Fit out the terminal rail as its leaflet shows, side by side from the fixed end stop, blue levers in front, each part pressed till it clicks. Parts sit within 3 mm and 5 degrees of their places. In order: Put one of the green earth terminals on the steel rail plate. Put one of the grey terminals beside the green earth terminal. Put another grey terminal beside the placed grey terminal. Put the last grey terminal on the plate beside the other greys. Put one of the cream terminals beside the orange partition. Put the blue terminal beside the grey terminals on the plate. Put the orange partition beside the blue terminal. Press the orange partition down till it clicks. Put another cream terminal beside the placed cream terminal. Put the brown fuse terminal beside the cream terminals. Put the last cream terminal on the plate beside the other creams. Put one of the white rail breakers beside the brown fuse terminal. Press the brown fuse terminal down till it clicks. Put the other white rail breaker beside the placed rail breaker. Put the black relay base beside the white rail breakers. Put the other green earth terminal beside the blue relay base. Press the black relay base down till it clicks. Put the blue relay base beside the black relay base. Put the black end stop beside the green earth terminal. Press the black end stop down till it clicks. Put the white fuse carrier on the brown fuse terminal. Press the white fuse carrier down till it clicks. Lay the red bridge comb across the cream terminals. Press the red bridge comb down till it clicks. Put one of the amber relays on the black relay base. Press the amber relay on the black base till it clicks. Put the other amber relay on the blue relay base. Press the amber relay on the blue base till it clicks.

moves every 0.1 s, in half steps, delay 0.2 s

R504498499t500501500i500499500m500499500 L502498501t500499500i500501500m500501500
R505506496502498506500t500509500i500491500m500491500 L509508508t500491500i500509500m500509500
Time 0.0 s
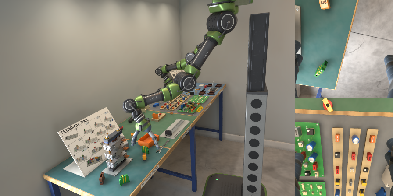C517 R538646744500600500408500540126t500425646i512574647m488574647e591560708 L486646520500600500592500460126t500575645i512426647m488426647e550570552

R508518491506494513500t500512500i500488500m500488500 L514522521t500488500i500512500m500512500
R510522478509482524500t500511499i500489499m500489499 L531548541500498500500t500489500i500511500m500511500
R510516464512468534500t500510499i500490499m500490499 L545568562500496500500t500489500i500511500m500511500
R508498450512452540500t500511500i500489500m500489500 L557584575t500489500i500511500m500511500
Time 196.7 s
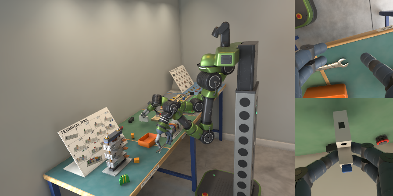C517 R478666675434571526456492410011t500487643i512515646m488515646e587651666 L512667552500600500422500437053t500535646i512466647m488465646e582674583

R504526498
R504532498501496502500
R504528498
R502522499
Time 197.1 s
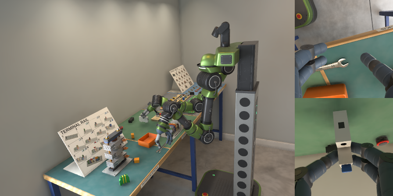C517 R478668675433570525457492410011t500487643i512515646m488515646e588651666 L512667552500600500422500437053t500535646i512466647m488465646e582674583

R503520501
R503514501
hold
hold
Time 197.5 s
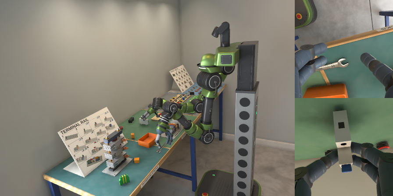C517 R478672674433570525458492410011t500487643i512515646m488515646e589653667 L512667552500600500422500437053t500535646i512466647m488465646e582674583

Rt500519491i500480491m500481491
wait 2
Rt500510496i500490496m500490496
Rt500501500i500499500m500500501
Rt500499500i500501500m500501500
Rt500497500i500502500m500502500
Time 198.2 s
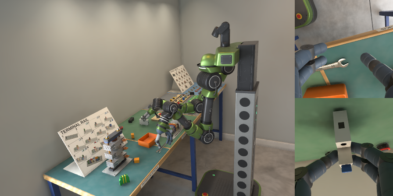C517 R478673675433570525458492410012t500486644i512515646m488516646e589653667 L512667552500600500422500437053t500535646i512466647m488465646e582674583

Rt500496500i500503500m500503500
Rt500494501i500505500m500505500
Rt500494501
hold
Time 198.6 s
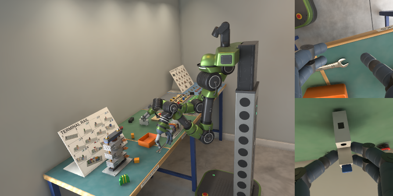C517 R478674674433570525458492410018t500483644i512518646m488518646e589653667 L512667552500600500422500437053t500535646i512466647m488465646e582674583

Rt500497501i500502500
hold
Rt500497500i500502500m500502500
R503496501i500502500
R503482501t500498500
R503460501
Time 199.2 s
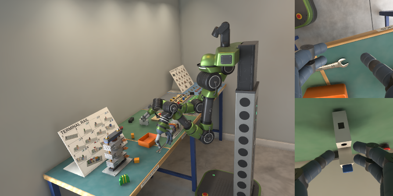C517 R478674675433570525458492410031t500476645i512523646m488523646e590653667 L512667552500600500422500437053t500535646i512466647m488465646e582674583

R503436501
R503422501
R498416496498492494500t500491500i500509500m500509500
R496422491495476483500t500489500i500511500m500511500
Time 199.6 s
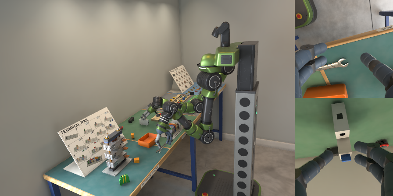C517 R478667675433570525458492410033t500474645i512524646m488524647e588651666 L512667552500600500422500437053t500535646i512466647m488465646e582674583

R494438485493456473500
R495460483491436463500m500505500
R497478482492422460500
R502488484493414464500
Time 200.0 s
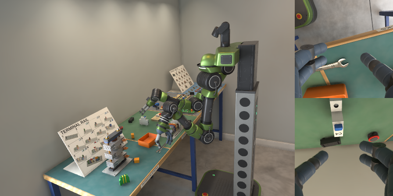C517 R477656673436575516468492406051t500465645i512534647m488533647e584648667 L512667552500600500422500437053t500535646i512466647m488465646e582674583

R506492489498410468500
R509492496502406473500
R510492504505404481500
R510492513508404488500
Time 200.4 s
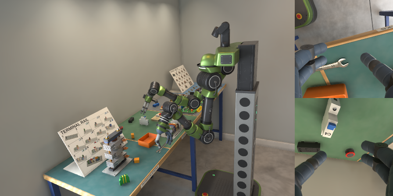C517 R477654669457589484518491402054t500464645i512535646m488535647e579644673 L512667552500600500422500437053t500535646i512466647m488465646e582674583

R507494521512404497500
R504498529515404505500
R499506533517412510500
R495518535517422515500
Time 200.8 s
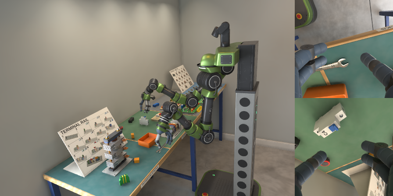C517 R479653670475592471562492422055t500464645i512535646m488535647e578644678 L512667552500600500422500437053t500535646i512466647m488465646e582674583

R495528530513440516500
R498538520508460514500
R501534513
R502522506502492504500
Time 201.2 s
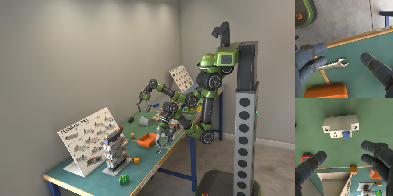C517 R478655675483594470591503458055t500464645i512535646m488535647e579645684 L512667552500600500422500437053t500535646i512466647m488465646e582674583

hold
hold
hold
hold
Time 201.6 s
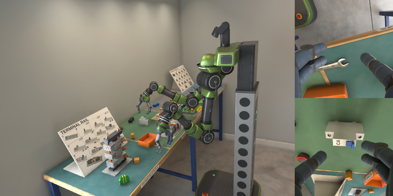C517 R478660677483594470594506467055t500464645i512535646m488535647e581647685 L512667552500600500422500437053t500535646i512466647m488465646e582674583

R502512499500494500500
R501528497500488500500
R501544497
R502548499501492502500t500503500i500497500m500497500
R503548501t500506499i500496499m500495499
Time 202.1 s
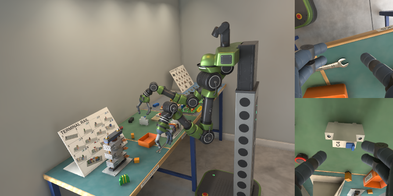C517 R478663677484594469595506471055t500464645i512535646m488535647e582648685 L512667552500600500422500437053t500535646i512466647m488465646e582674583

R503540501t500503500i500497500m500497500
R503528501500500500500t500504500i500496500m500495500
R503516501t500504501i500496501
R500506500i500496500m500495500
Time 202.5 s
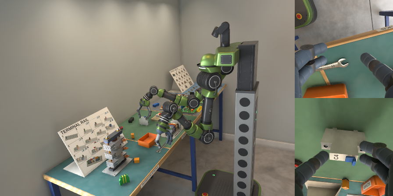C517 R477671677485594469596507473047t500468645i512532646m488532646e584650685 L512667552500600500422500437053t500535646i512466647m488465646e582674583

R500500500t500499500i500495500m500495500
R498500501t500503500i500498500m500498500
R496498502t500518495i500488497m500488497
R497494503t500531488i500479493m500478493
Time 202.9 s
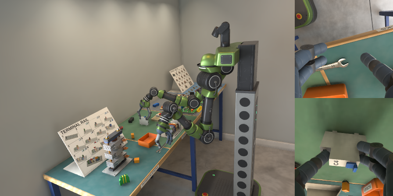C517 R477672677485594469596507473041t500470646i512528646m488529647e584650685 L513667552500600500422500437053t500535646i512466647m488465646e582674583

R499486503t500532485i500477491m500472490
R501474502t500522490i500489496m500475492
R503466501t500514496i500500501m500474494
R503472501t500506500i500509505m500478496
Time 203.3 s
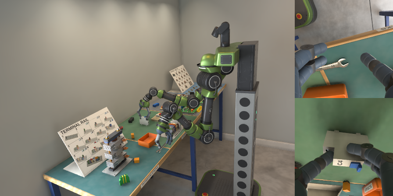C517 R476672677485594469596507473025t500479643i512509641m488534647e583649685 L512668552500600500422500437053t500535646i512466647m488465646e582674583

Rt500501501i500512505m500483497
R502492499t500501500i500511503m500485497
Ri500507502m500487498
Rt500503499i500504501m500489498
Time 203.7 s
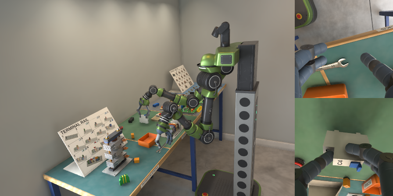C517 R476667677485594469596507473030t500476645i512515644m488532647e582648685 L512667552500600500422500437053t500535646i512466647m488465646e582674583

Rt500506499i500501501m500486497
R508486499t500510498i500498499m500484496
R517464495i500497499
R540436481501498502500t500512497i500496499m500483496
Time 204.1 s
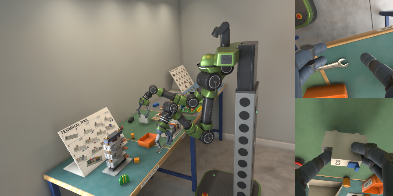C517 R476667677485594469596507473034t500474645i512520645m488530647e582648685 L512667552500600500422500437053t500535646i512466647m488465646e582674583

R569408462502498506500t500511497i500498500
R601398442503498507500t500510497m500486496
R626400429503500507500t500508498i500501500m500487497
R645414426502500506500t500507498i500502500
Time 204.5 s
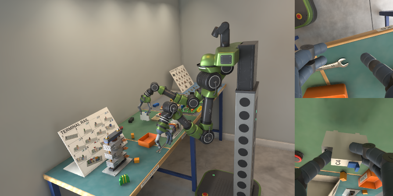C517 R483656673483594470596509473032t500475645i512516644m488530647e585651683 L512668552500600500422500437053t500535646i512466647m488465646e582674583

R658432427500502504500m500488497
R667450434499504503500t500506499m500486497
R675468441496504502500t500508498m500484496
R673488453494504496500t500509498i500499500
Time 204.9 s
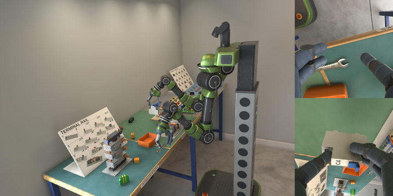C517 R507643661479593471595514473033t500475645i512518644m488531647e595658677 L512667552500600500422500437053t500535646i512466647m488465646e582674583

R662512466494504492500m500484496
R632530479495504487500
R594540491497502484500m500485496
R556534498
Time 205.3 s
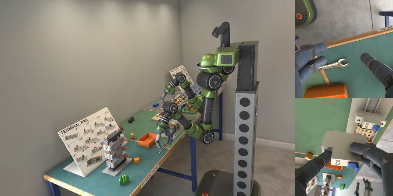C517 R531640654478593470595513470032t500474645i512517644m488530647e605664674 L513667552500600500422500437053t500535646i512466647m488465646e582674583

R526522500501500491500t500508498m500487497
hold
R504502500
Rt500507498i500501500m500486496
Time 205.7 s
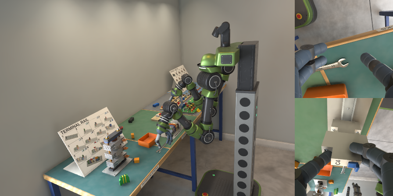C517 R543646653484594469595506469032t500474645i512517644m488530647e614668675 L512667552500600500422500437053t500535646i512466647m488465646e582674583

hold
R503500501
R502516499t500509498i500499500m500485496
R501536497t500511497i500498500m500484496
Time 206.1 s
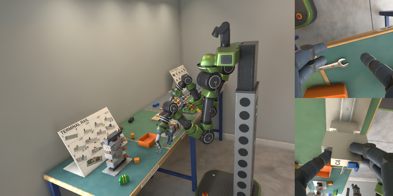C517 R544647653485594469595505469033t500474645i512518644m488530647e614668675 L512667552500600500422500437053t500535646i512466647m488465646e582674583

R501556497t500512497m500483496
R502566499501500502500t500511497
R503572501m500485497
R503572501t500509498i500501500m500486497
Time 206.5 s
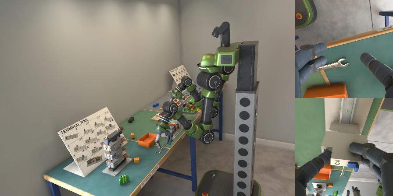C517 R543652653485594469595505469032t500474645i512516644m488530647e618670676 L512667552500600500422500437053t500535646i512466647m488465646e582674583

R501564497t500508498
R500552496t500507499i500502501m500487497
R500538496t500506499
R501530497m500486496
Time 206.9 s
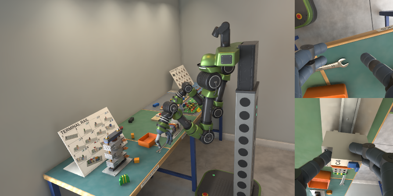C517 R543665652485594470595505469032t500474645i512517644m488530647e630673678 L512667552500600500422500437053t500535646i512466647m488465646e582674583

R503524501i500501500m500488497
R503524501t500506499i500502500
R503524503m500489498
R503530503m500489498
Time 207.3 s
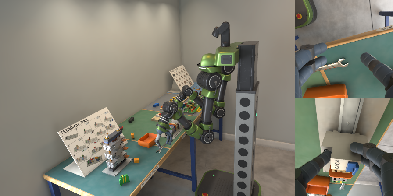C517 R543670652485594470595506469033t500474646i512518645m488530647e633673679 L512667552500600500422500437053t500535646i512466647m488465646e582674583

R503532503t500511497i500499500
Rt500513496i500496499m500487498
Rt500515495i500495498m500484497
Rt500517495i500494498m500482497
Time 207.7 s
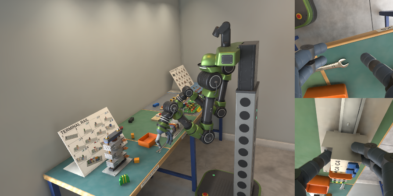C517 R543670652482593469595508469034t500474645i512519645m488530646e635674679 L513667552500600500422500437053t500535646i512466647m488465646e582674583

Rt500519494i500494498m500480497
Rt500520493i500495498m500479496
R505520502t500510498i500499500m500489499
R504506500t500499500i500503501m500499500
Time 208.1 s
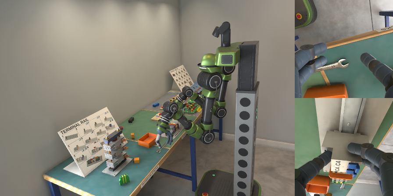C517 R543670652483593468595507469030t500475644i512513643m488531646e634674679 L513668552500600500422500437053t500535646i512466647m488465646e582674583

R504496500t500498500i500505501m500501500
R506492500t500497500i500506501m500503500
R508490499t500496500i500506500m500504500
R508490499t500494500i500512501m500506500
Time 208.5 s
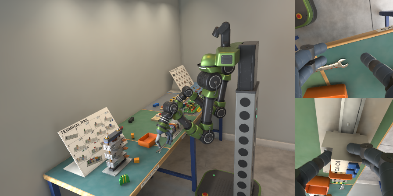C517 R543670652484594469595506469033t500473644i512515643m488532646e633674679 L512668552500600500422500437053t500535646i512466647m488465646e582674583

R508484499t500493501i500514502m500504500
R506474500t500496501i500512502m500500501
R504462500i500508502m500497501
R503450501
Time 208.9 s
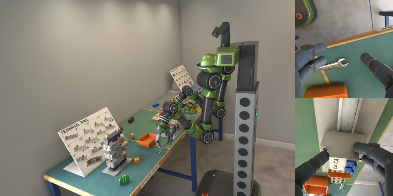C517 R544669652484594470595506469049t500466645i512527645m488537646e632673679 L512667552500600500422500437053t500535646i512466647m488465646e582674583

R500428500t500491500i500511500m500507500
R496400502499500503500t500484500i500517500m500515500
R478394514499510503500
R445412539498526501500t500492500
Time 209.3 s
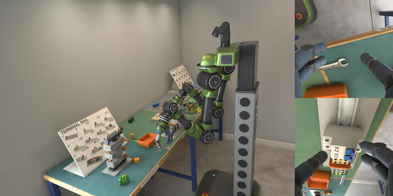C517 R544659652484594470595506469059t500461645i512537646m488538647e624671676 L512667552500600500422500437053t500535646i512466647m488465646e582674583

R416446564497540499500
R402476582496550495500
R402496596497552493500
R407508602496554491500
